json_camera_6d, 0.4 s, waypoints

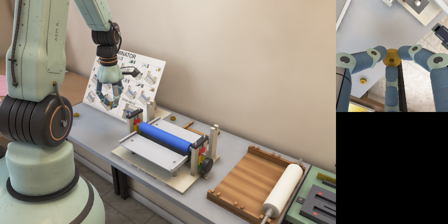R -204 -37 1026, -1 87 50, -51 42 -75, 19, tips 0 -16 147, 14 9 147, -16 9 146. Base. Camera 644, 0 -87 -49
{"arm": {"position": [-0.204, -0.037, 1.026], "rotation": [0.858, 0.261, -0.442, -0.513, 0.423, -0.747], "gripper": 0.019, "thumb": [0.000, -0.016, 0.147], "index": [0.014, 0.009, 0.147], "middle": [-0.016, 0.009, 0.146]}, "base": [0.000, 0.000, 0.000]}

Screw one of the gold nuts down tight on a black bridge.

{"arm": {"position": [-0.144, -0.025, 1.000], "rotation": [0.823, 0.281, -0.494, -0.568, 0.406, -0.715], "gripper": 0.004, "thumb": [0.000, -0.007, 0.143], "index": [0.003, 0.001, 0.140], "middle": [-0.005, 0.002, 0.141]}, "base": [0.000, 0.000, 0.000]}
